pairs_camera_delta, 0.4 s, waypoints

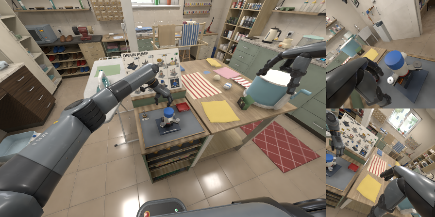R 392 -99 380, 0 70 71, -11 -71 70, 96, tips 17 -13 122, 29 106 123, 6 107 125, -13 40 67. L 3 -30 697, 0 71 71, -99 -8 8, 54, tips 17 -6 124, 26 -76 125, 6 -76 125, -13 -40 67. Base. Head -6 46. Camera 619, 0 -70 -71

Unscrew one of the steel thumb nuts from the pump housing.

R: position x=-1 y=+0 z=+1 thumb thumb_x=+0 thumb_y=+0 thumb_z=+0 ring ring_x=+0 ring_y=+0 ring_z=+0 | L: position x=+8 y=+5 z=+3 rotation rx=+0.4 ry=+0.3 rz=+0.3 grip=-20 thumb thumb_x=+0 thumb_y=-19 thumb_z=-1 index index_x=-1 index_y=+8 index_z=-1 middle middle_x=+0 middle_y=+9 middle_z=-2 ring ring_x=+0 ring_y=+0 ring_z=-1 | head pan=-0.1 tilt=-0.1
